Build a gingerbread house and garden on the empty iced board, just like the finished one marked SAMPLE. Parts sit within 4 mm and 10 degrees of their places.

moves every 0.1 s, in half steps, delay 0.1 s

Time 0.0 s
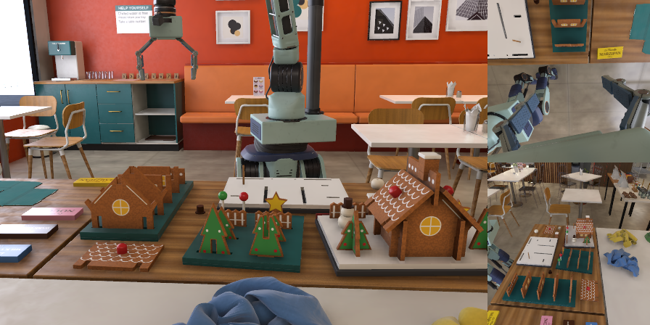C514 R443516585500600501402500482138e525432615

hold
B504498497
B513491488
B525483476
B535475466
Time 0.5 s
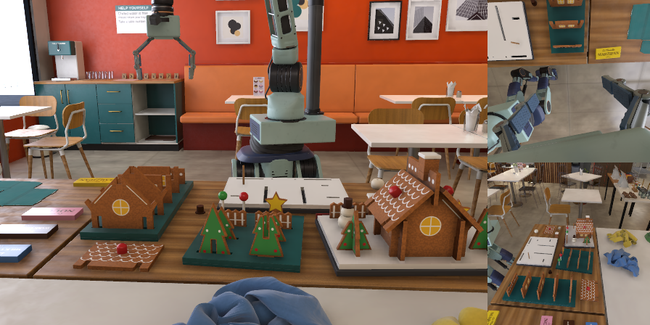C514 R438516583500600500401500486138e521432610

B541470459
B544468456
B543469458
B539473463
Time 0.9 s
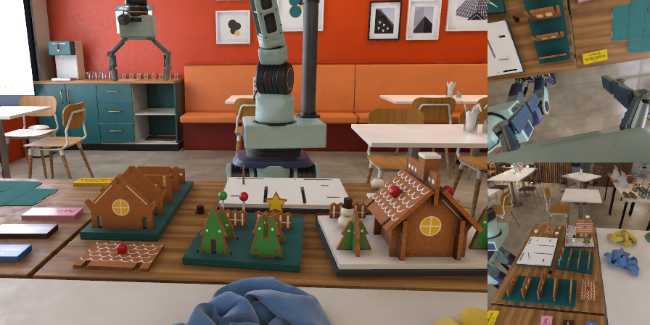C514 R422516576500600500400500497138e509432596

B530479471
B518487481
hold
hold
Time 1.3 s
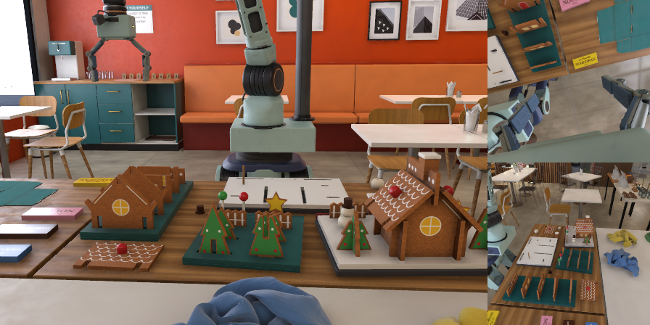C514 R410516572500600501400500505138e497432584

hold
hold
hold
hold
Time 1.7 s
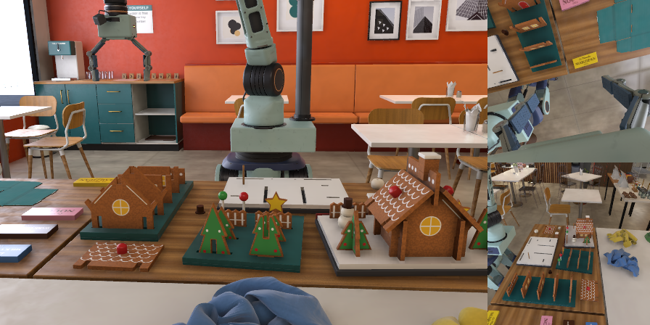C514 R411516573500600501400500505138e497432584

R503502496500498500460
R515508478500494500460
R533514457500486500460
R548520437500480500460
R558526423500476500460
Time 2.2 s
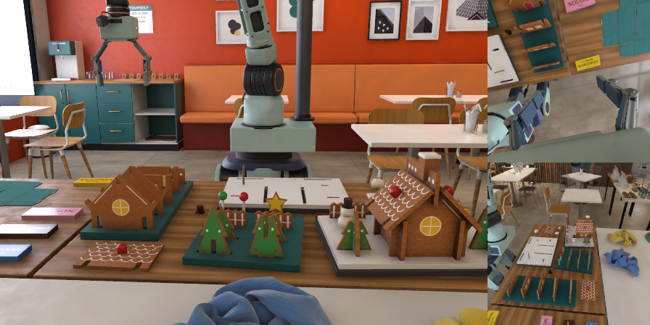C514 R416518566500600501400500497108e501431586

R561526419500474500460
R563526418500474500460
R562526418499474498460
R563528418499474498468
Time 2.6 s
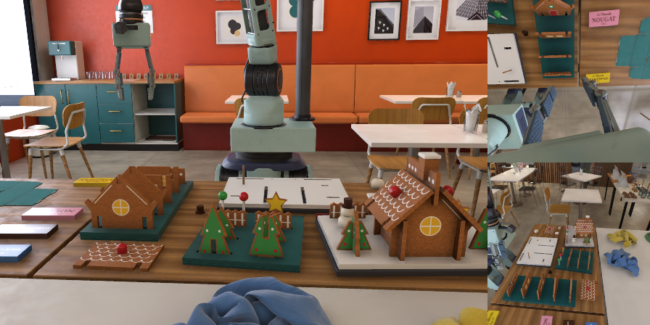C514 R428523551499600501402500480057e504430587

R562528421499476498500
R561528419497476499500
R562528418498474501500
R562528418500474500500
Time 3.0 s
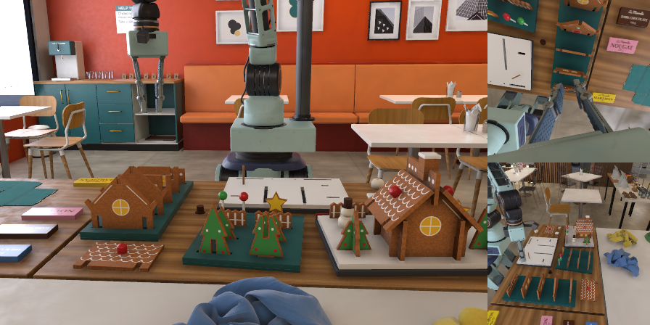C514 R443530530500600500408500460025e507431582

R562528418499474498500
R560526417497474499500
R561526419497474499500
R562528421500474500500
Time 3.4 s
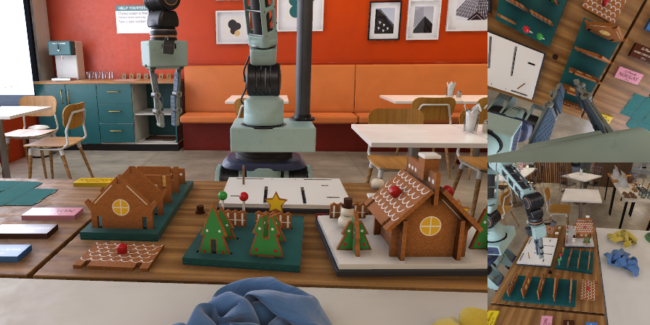C514 R455535514500600500417500444025e509433575

R562528418500474500500e518522449
R561526419497474499500e518524449
R561526419497474499500
R559528420497476499500
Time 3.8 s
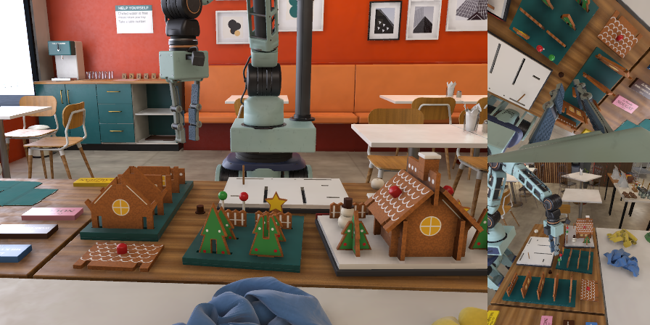C514 R469542496500600501430500429025e512437564

R561528419499474498500
R561528419500474500500
R563528418498474501500
R562528418497474499500
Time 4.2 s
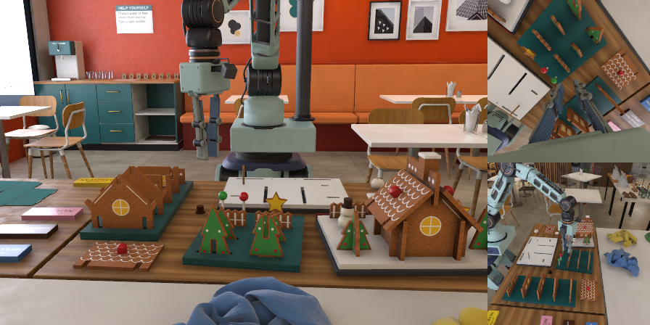C514 R482548478500600501445501416025e515445552

R561526419497474499500
R559528420497476499500
R561528419497474499500
R561528419497474499500
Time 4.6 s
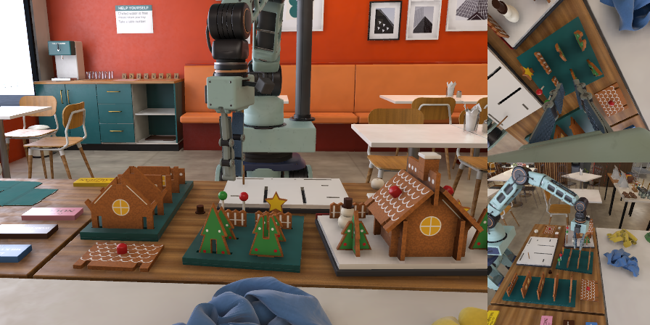C514 R495554460500600501463501407025e518456540

R556526424497476499500
R551524431498478501500
R537522450498486501500
R521520472497492499500
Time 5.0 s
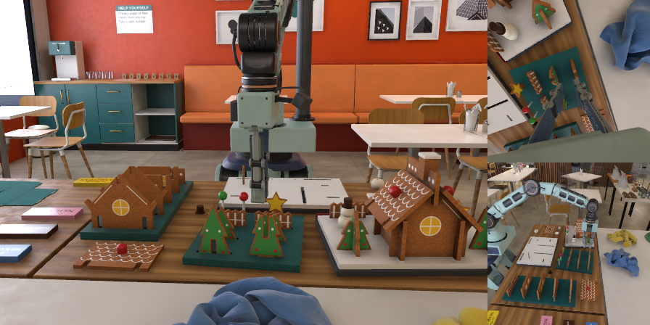C514 R509560442499600501482501402025e520474527

R508510489
hold
hold
R500500500
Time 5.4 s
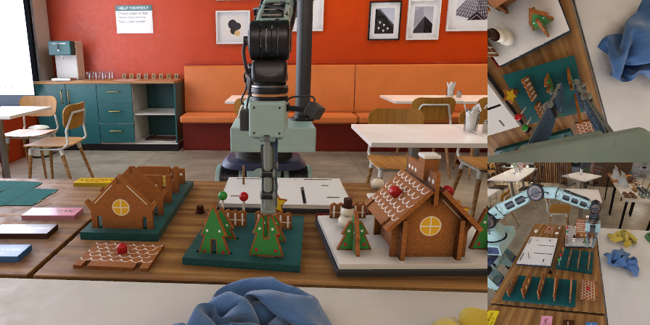C514 R511562440500600500484500401025e520476526

R499504498
R495516496
R491528496
R494538497
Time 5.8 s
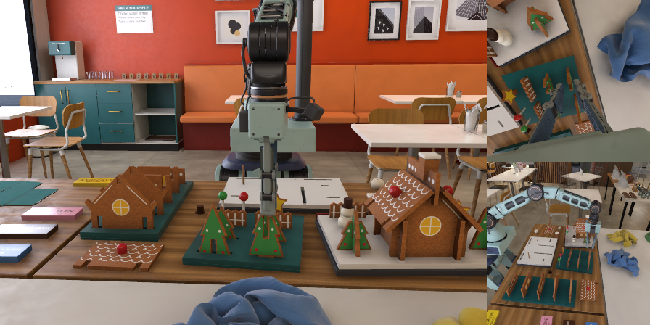C514 R510563440500600500484500401025e520476525

R496540497501500502500
R500534500
R500524500e509508495
R500512500
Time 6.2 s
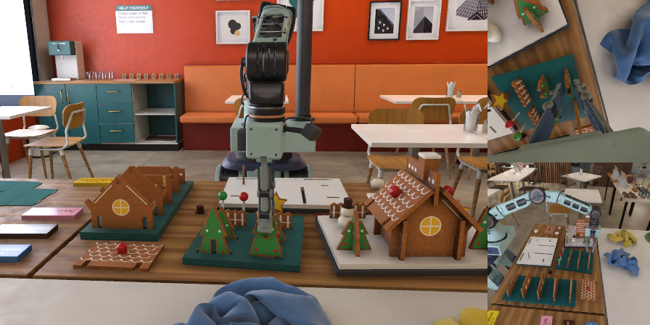C514 R509572439499600501484500401025e520481523

hold
hold
R498500501500500500475
R500500500
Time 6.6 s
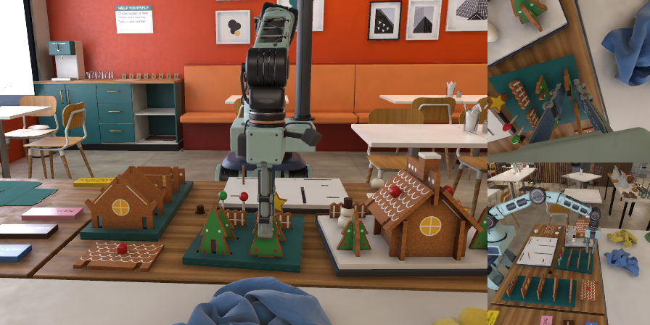C514 R509573439499600500484500401025e520481523

hold
hold
hold
hold
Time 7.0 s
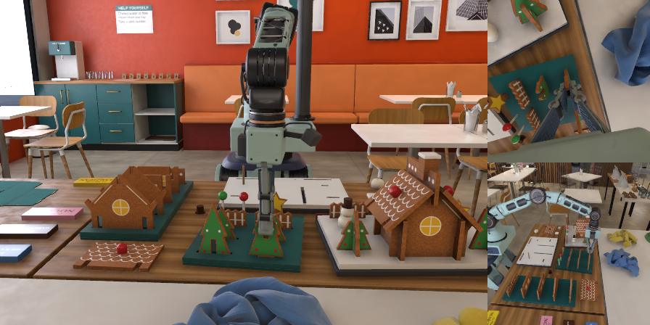C514 R509573439499600500484500401007e520481523

R500490500
R500472500
R505454509
R513444525
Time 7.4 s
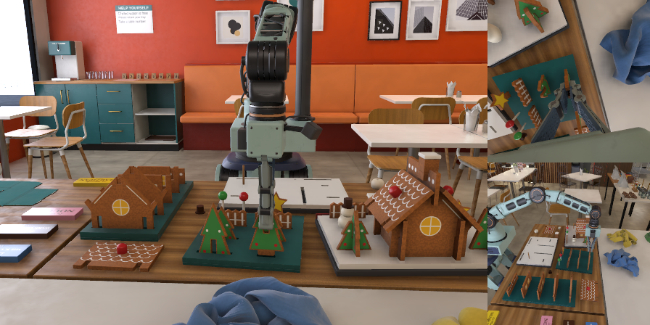C514 R510568440499600500484500401007e521478525

R525436541500498500500
R533432557
R543444570502498499500
R548468581502498499500
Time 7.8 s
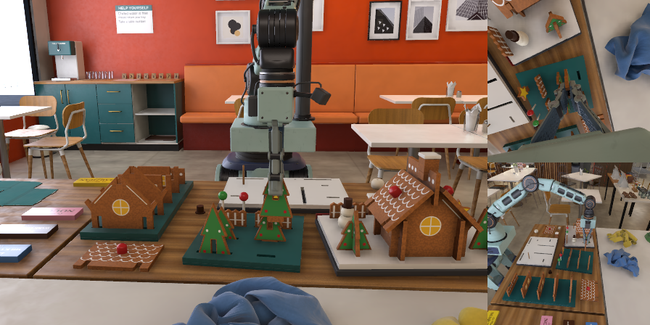C514 R517554451500600499485499401007e525460536

R552492588503496501500
R553506589e530446563
R554514587502498499500e525456559
R555518588502498499500e520460557
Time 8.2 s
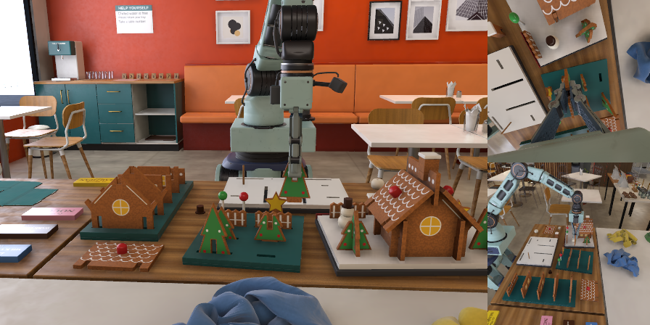C514 R529555471500600499488499401007e531447551

R552516588502496499500
R553518589
R552518588503498501500
R552518588503498501500
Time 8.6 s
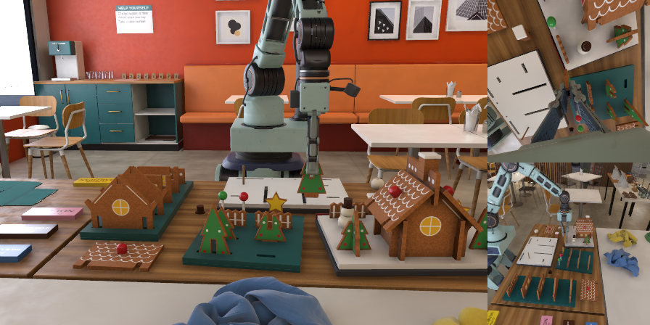C514 R540559490500600499490499401007e533440563

R552516588502496499500
R552516588502496499500
R551516586
R547516577502498499500
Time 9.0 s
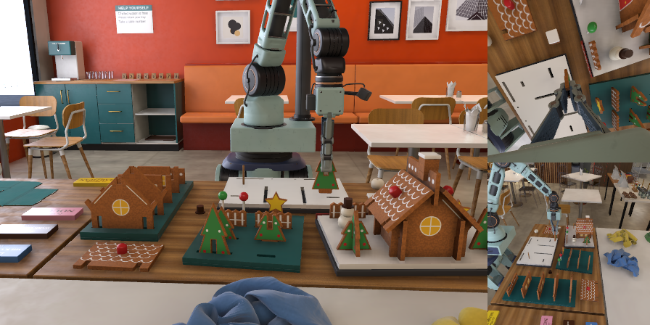C514 R552562509500600500492499400007e534435574

R535518561
R522518536502498499500
R511516517
R506508506
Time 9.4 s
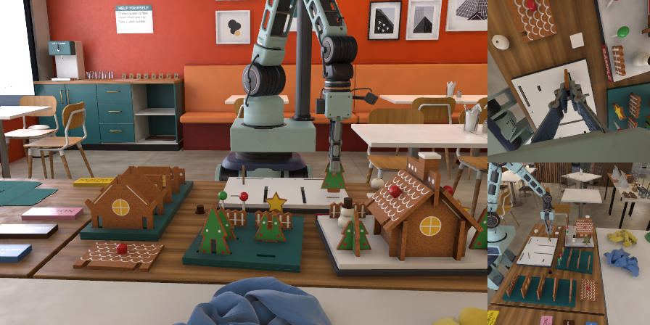C514 R558566519500600500493500400007e535434576

hold
hold
hold
R496502493498500501500
R493506488
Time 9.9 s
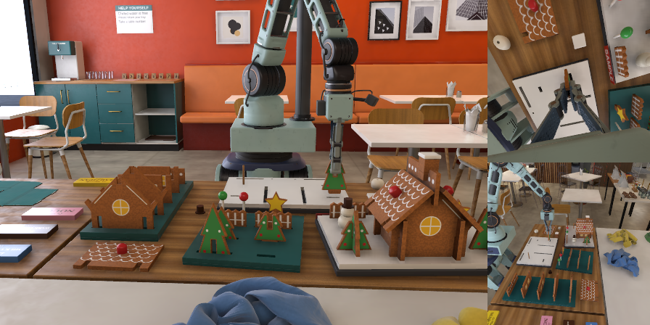C514 R558566519500600500493500400007e536434576

R495508491499500503500
R499506498
R501508502
R500512500
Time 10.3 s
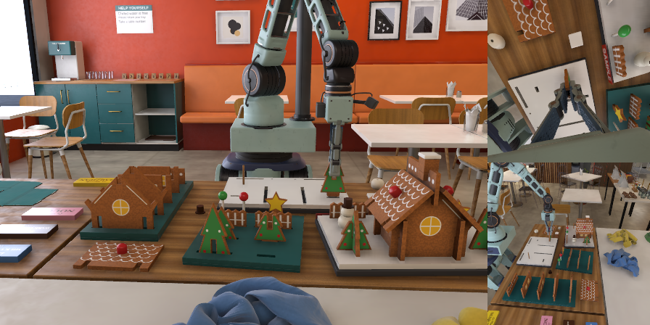C514 R557568517499600500493500400007e536435575

R500516500
R500516500
R500510500
hold
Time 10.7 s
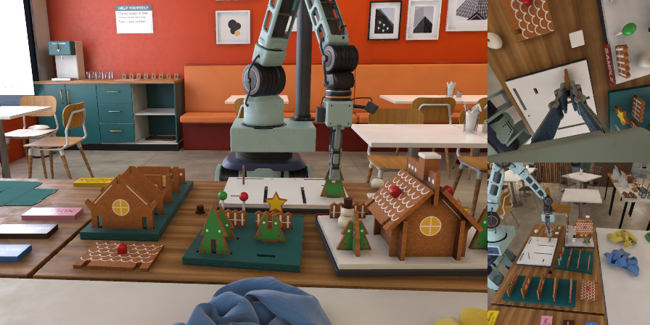C514 R557571517499600500493500400007e538436573

hold
R500502500500500500518
hold
hold
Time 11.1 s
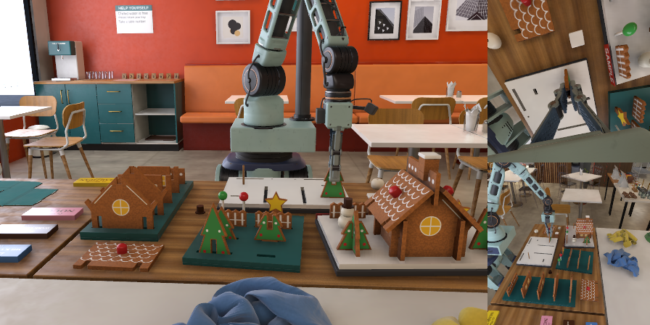C514 R557571517499600500493500400017e538436573

hold
hold
hold
R500486500
R500464500
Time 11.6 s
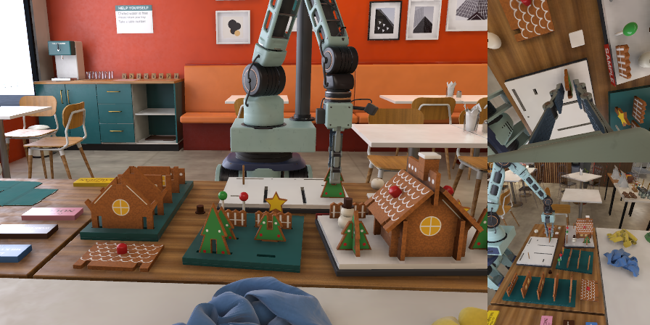C514 R557571517499600500493500400025e537436573

R500448500
R501444502
R489454488
R466468462e493498499
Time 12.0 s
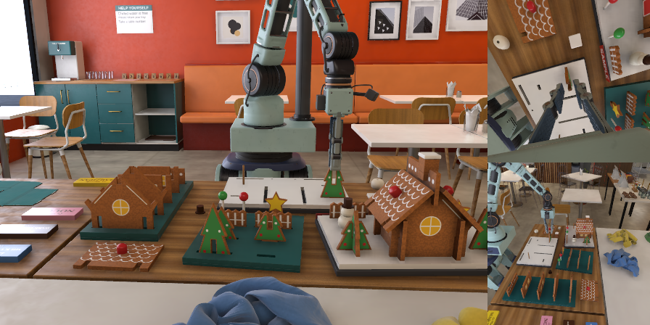C514 R557562517499600499493499400025e534433579

R445484441500502500500e497506479
R432494430500504500500e498512462
R425498425
R424498423500502500500
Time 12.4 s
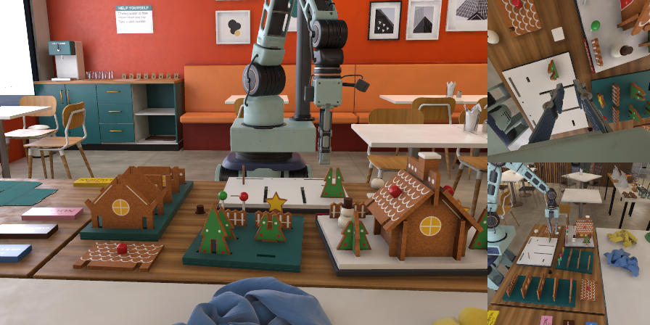C514 R546557506499600499492499400025e532434575

R426498422500502500500
R427500424500502500500
R428500426498504501500
R427498424
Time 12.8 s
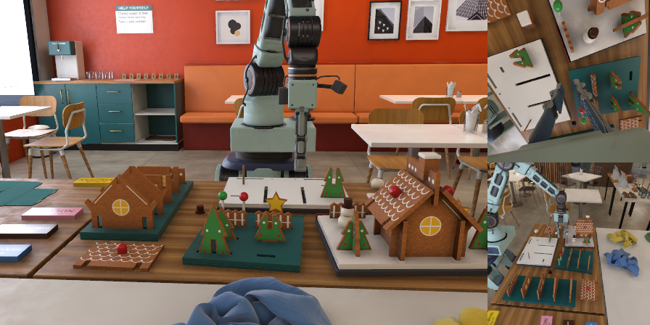C514 R528556487500600501490501401025e529440560

R427498424498502501500
R424500423499502498500
R427500424499504498500
R427498424e476548443
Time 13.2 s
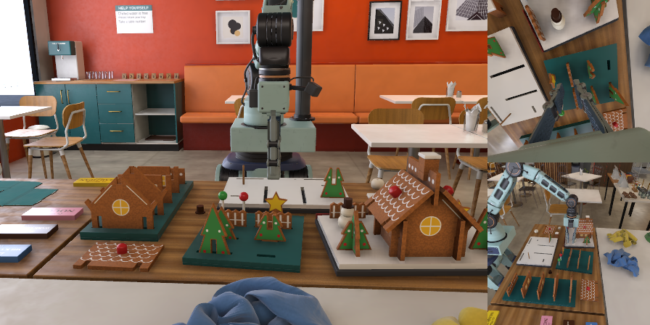C514 R511556470500600501488501401025e523449546

R428498426498502501500
R427498424498502501500
R428500426
R435500431498502501500
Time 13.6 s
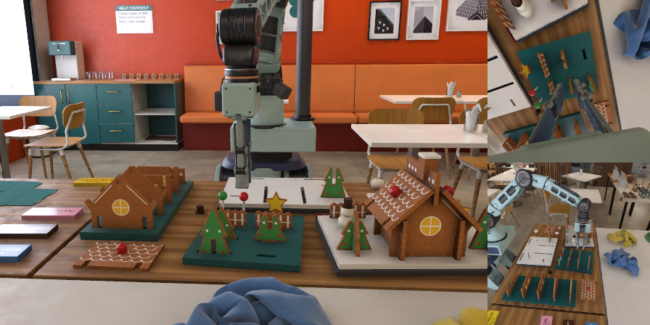C514 R495555454500600501486501401025e515463533

R447502445
R466508462497502499500
R482508480
hold
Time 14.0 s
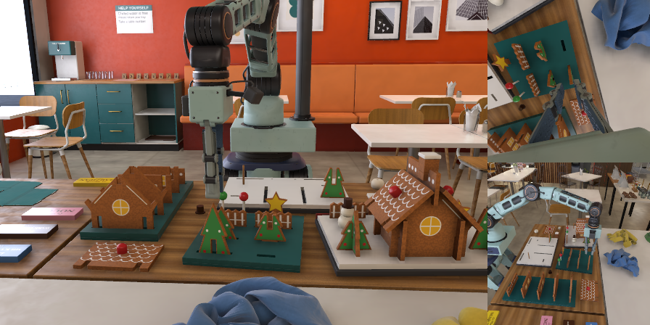C514 R485556444501600501485501401025e509474527

hold
R500500500
hold
R500508500
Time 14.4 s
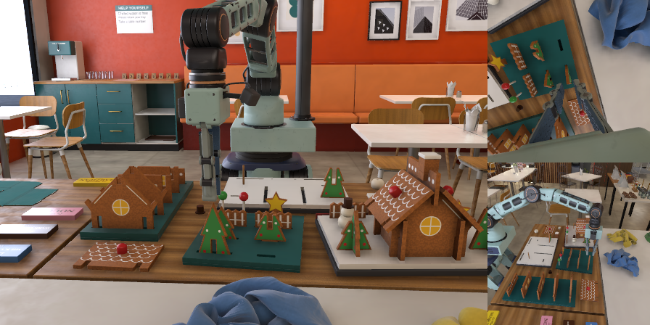C514 R484557443501600500485500401025e508475526

R503520501499500503500
R504534503
R501538502
R500534500
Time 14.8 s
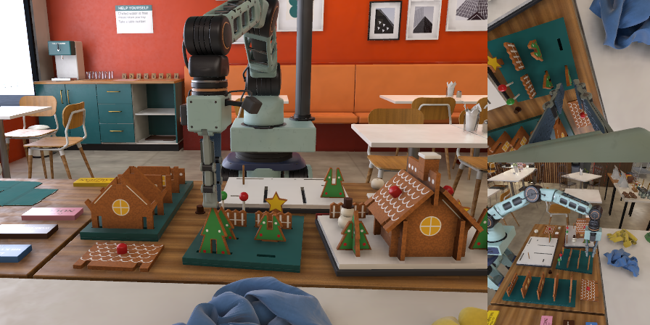C514 R485561443499600500485500401025e509475526

R500526500
R500514500
R500506500
hold
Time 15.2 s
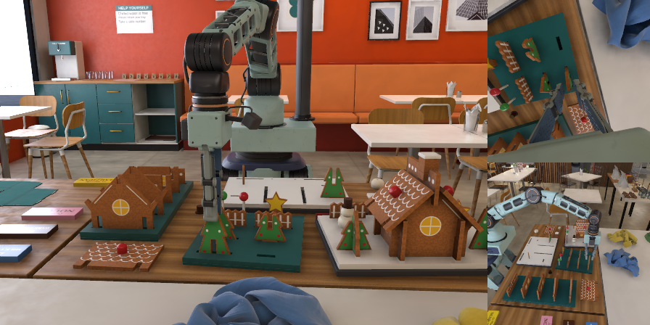C514 R485567443499600500485500401025e509477525

hold
R500498500500500500475
hold
R500500500
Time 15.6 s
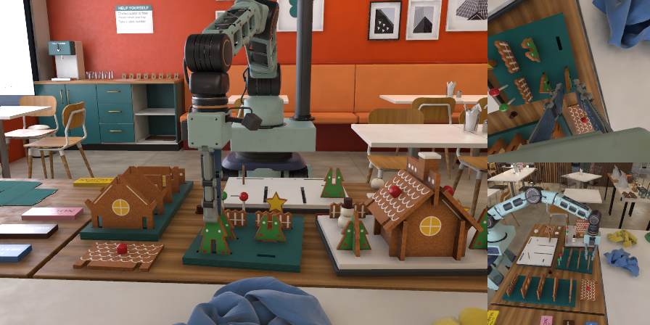C514 R485567443499600500485500401018e509477525

hold
hold
hold
R500490500
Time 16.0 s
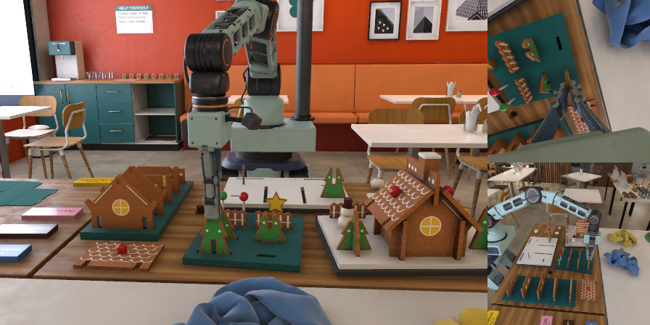C514 R485567443499600500485500401007e509476525

R500474500
R507454505500504500500
R519438519500512500500
R532428533500518500500
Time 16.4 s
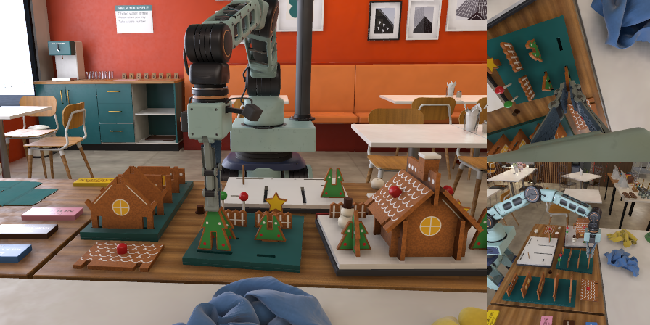C514 R485561444499600500483500401007e509474527

R543422545500526500500e543432545
R552432554502530499500
R560454561503534501500
R562472564503538501500
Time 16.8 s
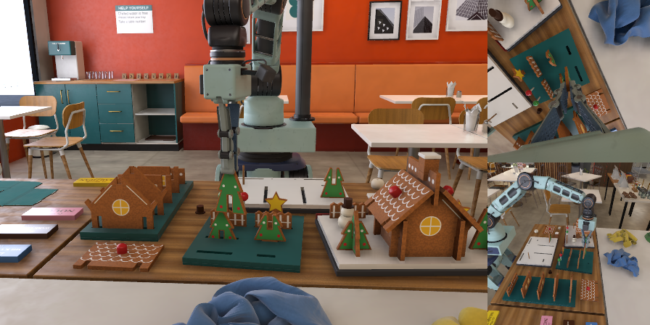C514 R496545455499600499463499407007e520455540

R563486566502538499500
R563494566502536499500
R562496564502536499500
R562494564502538499500
